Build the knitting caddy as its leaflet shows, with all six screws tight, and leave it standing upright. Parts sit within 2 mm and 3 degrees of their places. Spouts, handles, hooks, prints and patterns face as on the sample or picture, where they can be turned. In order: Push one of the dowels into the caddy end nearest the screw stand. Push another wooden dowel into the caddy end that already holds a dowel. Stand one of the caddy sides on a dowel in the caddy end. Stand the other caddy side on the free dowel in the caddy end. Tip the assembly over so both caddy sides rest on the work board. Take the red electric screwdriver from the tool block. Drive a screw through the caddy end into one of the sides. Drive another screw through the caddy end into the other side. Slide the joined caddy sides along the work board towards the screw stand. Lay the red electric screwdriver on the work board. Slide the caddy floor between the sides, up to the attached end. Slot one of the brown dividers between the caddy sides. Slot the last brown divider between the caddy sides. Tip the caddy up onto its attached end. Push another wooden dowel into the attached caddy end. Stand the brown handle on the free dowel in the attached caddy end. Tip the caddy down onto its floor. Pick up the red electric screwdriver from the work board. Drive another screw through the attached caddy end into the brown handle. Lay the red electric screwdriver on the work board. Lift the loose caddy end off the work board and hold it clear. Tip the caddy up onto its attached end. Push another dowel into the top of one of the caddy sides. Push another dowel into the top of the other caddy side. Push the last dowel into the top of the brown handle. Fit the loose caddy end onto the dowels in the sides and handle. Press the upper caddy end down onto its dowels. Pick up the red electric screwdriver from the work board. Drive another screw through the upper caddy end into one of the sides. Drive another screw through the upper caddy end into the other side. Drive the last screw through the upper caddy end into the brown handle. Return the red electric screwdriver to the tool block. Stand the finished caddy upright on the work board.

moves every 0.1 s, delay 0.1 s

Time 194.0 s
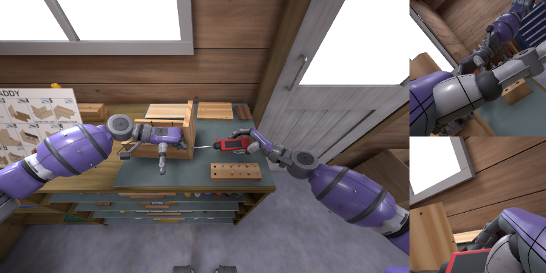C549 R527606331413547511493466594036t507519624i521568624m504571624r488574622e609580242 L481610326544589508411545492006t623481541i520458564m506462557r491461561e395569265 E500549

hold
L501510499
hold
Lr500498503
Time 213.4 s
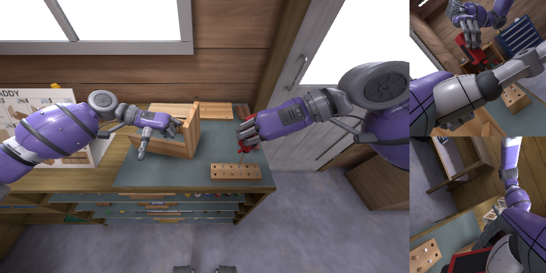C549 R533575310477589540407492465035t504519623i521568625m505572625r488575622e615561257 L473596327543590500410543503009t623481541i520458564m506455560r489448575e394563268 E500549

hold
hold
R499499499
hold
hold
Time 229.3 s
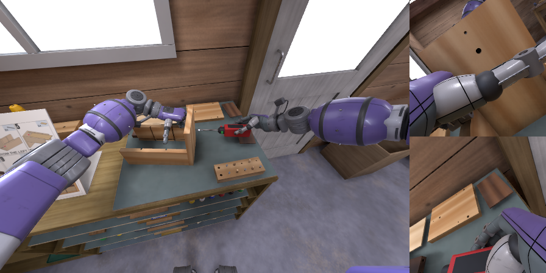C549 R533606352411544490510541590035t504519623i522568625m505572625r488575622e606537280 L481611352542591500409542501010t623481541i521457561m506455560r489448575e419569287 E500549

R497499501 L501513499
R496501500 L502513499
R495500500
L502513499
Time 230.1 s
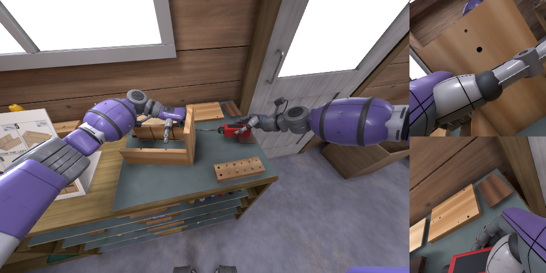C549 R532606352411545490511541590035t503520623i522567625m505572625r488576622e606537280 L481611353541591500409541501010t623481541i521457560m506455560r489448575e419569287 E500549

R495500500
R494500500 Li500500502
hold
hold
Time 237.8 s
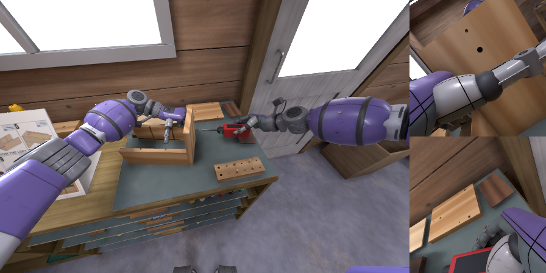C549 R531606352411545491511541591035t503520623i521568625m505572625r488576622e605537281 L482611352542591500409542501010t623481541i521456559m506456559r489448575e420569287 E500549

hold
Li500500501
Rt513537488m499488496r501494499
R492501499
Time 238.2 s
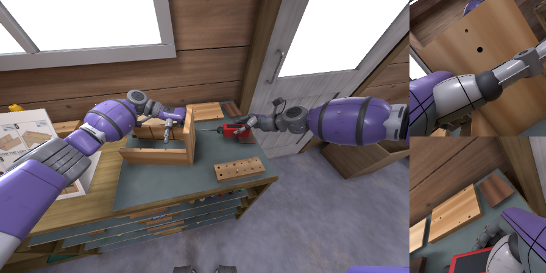C549 R531606352411545491511541591035t503520623i521568625m505572625r488576622e605537281 L482611352542591500409542501010t623481541i521456559m506456559r489448575e420569287 E500549

hold
hold
R492500499 Li500500501
hold
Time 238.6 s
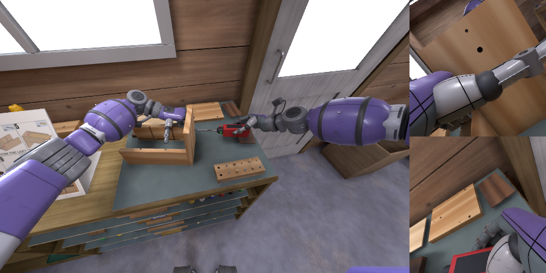C549 R531606353411545491511541591035t503520623i520568625m504572625r489576622e605537281 L482611352542591500409542501010t623481541i521456559m506456559r489448575e420569287 E500549

hold
R492500499
hold
Li500500501
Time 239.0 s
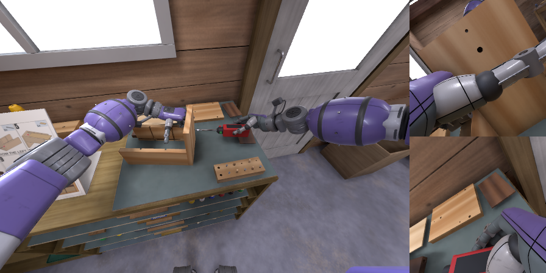C549 R531606353411545491511541591035t503520623i520568625m504572625r489576622e605537281 L482611352542591500409542501010t623481541i521456559m506456559r489448575e420569287 E500549

Li500500501
R491500499 Li500500501
Li500500501
Rt514538488r500494499 Li500500501
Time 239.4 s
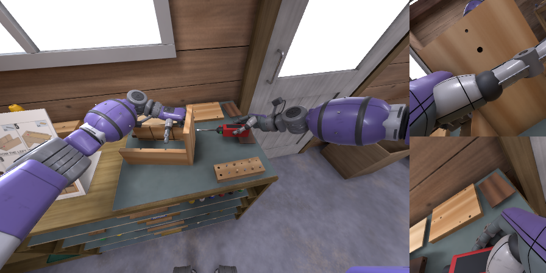C549 R531606353411545491511541591035t502520623i520568625m504572625r489576622e605537281 L482611352542591500409542501010t623481541i521456559m506456559r489448575e420569287 E500549

Li500500501m500499501
Li500500501
R491501499 Li500500501
Li500500501
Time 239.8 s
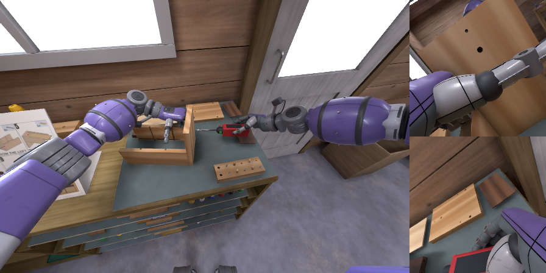C549 R530606353411545491511541591035t503520623i520568625m504572625r488576622e605537281 L482611352542591499409542501010t623481541i521456559m506455559r489448575e420569287 E500549

Li500500501
R491500499 Li500500501
Li500500501
Li500500501
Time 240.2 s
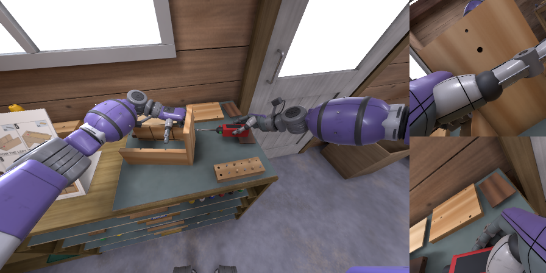C549 R530606353411545491511541591035t503520623i520568625m504572625r488576622e605537281 L481611352542591499409542501010t623481541i521456559m506455559r489448575e419569287 E500549

Li500500501
Li500500501
Rt515538488r500494499 Li500500501
Li500500501
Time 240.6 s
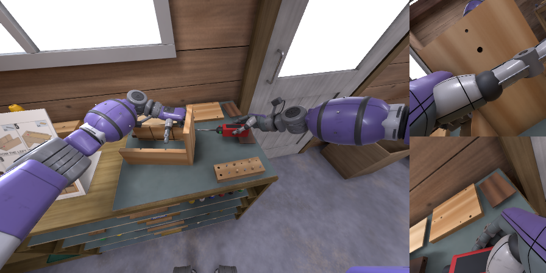C549 R530606353411545491511541591035t503520623i520568625m504572625r488576622e605537281 L481611352542591499409542501010t623481541i521456559m506455559r489448575e419569287 E500549

Li500500501
Li500500501
Li500500501
Li500500501
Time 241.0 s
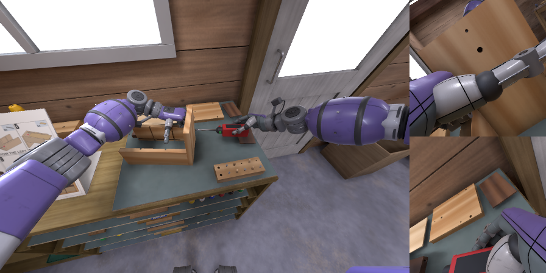C549 R530606353411545491511541591035t503520623i520568625m504572625r488576622e605537281 L482611352542591499409542501010t623481541i521456559m506455559r489448575e420569287 E500549

Li500500501
Li500500501
Li500500501
Li500500501
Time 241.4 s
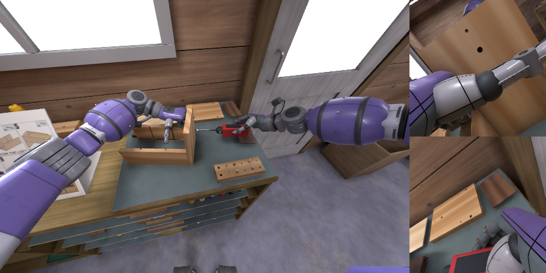C549 R530606353411545491511541591035t503520623i520568625m504572625r488576622e605537281 L482611352542591499409542501010t623481541i521456559m506455559r489448575e420569287 E500549

Li500500501
Li500500501
Li500500501
Li500500501
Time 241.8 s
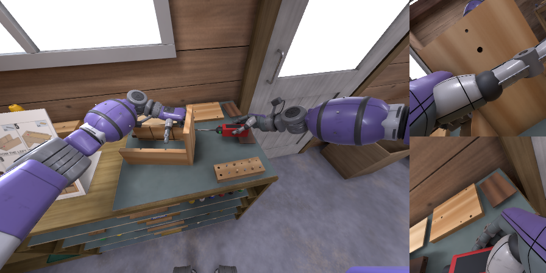C549 R530606353411545491511541591035t503520623i520568625m504572625r488576622e605537281 L482611352542591499409542501010t623481541i521456559m506455559r489448575e420569287 E500549

Li500500501
Li500500501
Li500500501
Rt516538488r500494499 Li500500501
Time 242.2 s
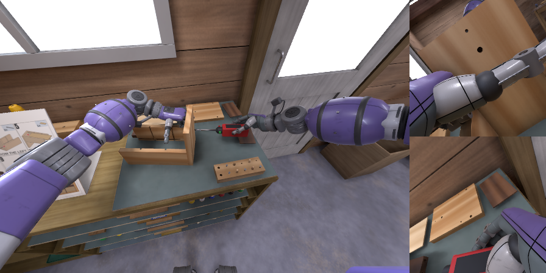C549 R530606353411545491511541591035t503520623i520568625m504572625r488576622e605537281 L482611352542591499409542501010t623481541i521456559m506455559r489448575e420569287 E500549

Li500500501
Li500500501
Li500500501
Li500500501
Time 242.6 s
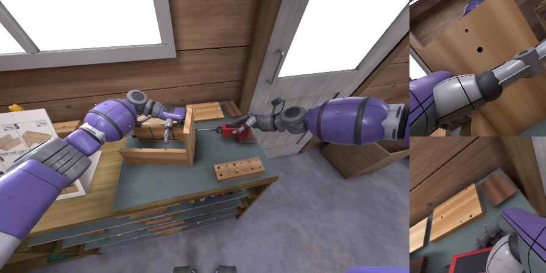C549 R530606353411545491511541591035t503520623i520568625m504572625r488576622e605537281 L482611352542591499409542501010t623481541i521456559m506455559r489448575e420569287 E500549

Li500500501
Li500500501
Li500500501
Li500500501
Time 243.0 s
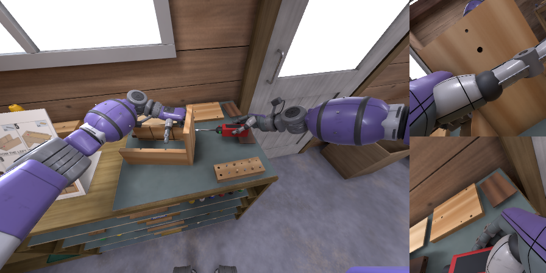C549 R530606353411545491511541591035t504520623i520568625m504572625r488576622e605537281 L482611352542591499409542501010t623481541i521456559m506455559r489448575e420569287 E500549

Li500500501
R494501499 Li500500501
Li500500501
Li500500501
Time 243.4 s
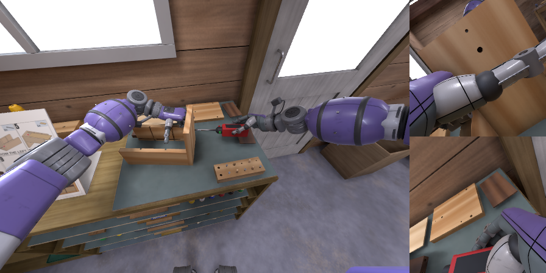C549 R530606352411545491511541591035t504520623i520568625m504572625r488576622e605537281 L482611352542591499409542501010t623481541i521456559m506455559r489448575e420569287 E500549

Li500500501
Li500500501
Li500500501
Li500500501
Li500500501
Li500500501
R493501499 Li500500501
Li500500501
Li500500501
Li500500501
R492500500 Li500500501
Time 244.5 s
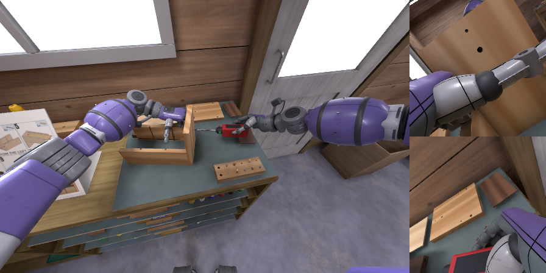C549 R530606352411545491511541591035t504520623i520568625m504572625r488576622e605537281 L482611352542591499409542501010t623481541i521456559m506455559r489448575e420569287 E500549

Li500500501
Li500500501
Rt514538488i500481493m501488497r500495500 Li500500501
Li500500501
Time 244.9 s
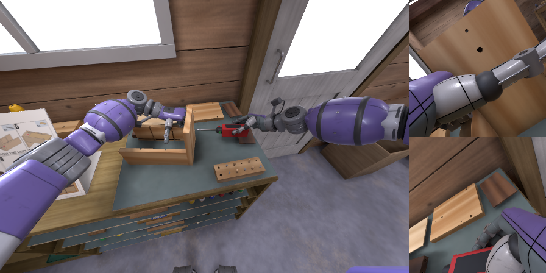C549 R530606352411545491511541591035t504520623i521568625m504572625r488576622e605537281 L481611352542591499409542501010t623481541i521456559m506455559r489448575e420569287 E500549

R492501499 Li500500501
Li500500501
Li500500501
R491500499 Li500500501
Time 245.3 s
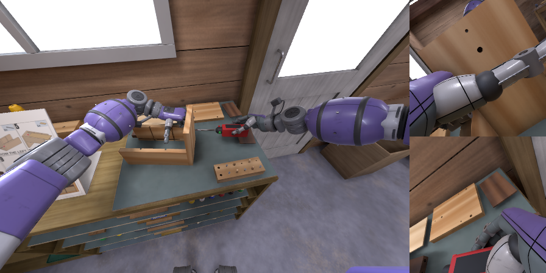C549 R530606352411545491511541591035t503520623i521567624m505572625r488577622e605537281 L482611352542591499409542501010t623481541i521456559m506455559r489448575e420569287 E500549

Li500500501
Li500500501
Li500500501
Li500500501
